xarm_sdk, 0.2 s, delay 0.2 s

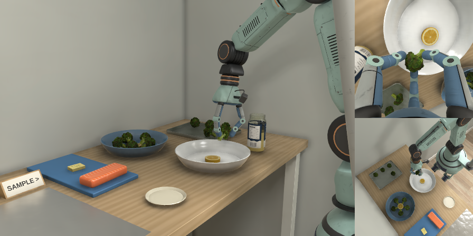R 365 -31 934, 0 18 -98, 86 51 9, 36, tips 0 -26 146, 23 13 147, -22 13 147. Base. Camera -208 927 1238, 61 -76 -23, -78 -62 -1
arm.set_servo_cartesian([365.4, -31.2, 933.7, 174.6, -9.2, 121.6])
arm.set_gripper_position(217)
arm.move_thumb(0.0, -25.6, 146.3)
arm.move_index(23.2, 13.3, 146.6)
arm.move_middle(-22.3, 13.4, 146.7)
base.move(0.0, 0.0, 0.0)

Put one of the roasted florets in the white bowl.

arm.set_servo_cartesian([364.3, -29.6, 923.5, 174.7, -9.4, 120.7])
arm.set_gripper_position(125)
arm.move_thumb(0.0, -22.8, 145.4)
arm.move_index(18.4, 10.9, 144.6)
arm.move_middle(-17.8, 10.8, 145.1)
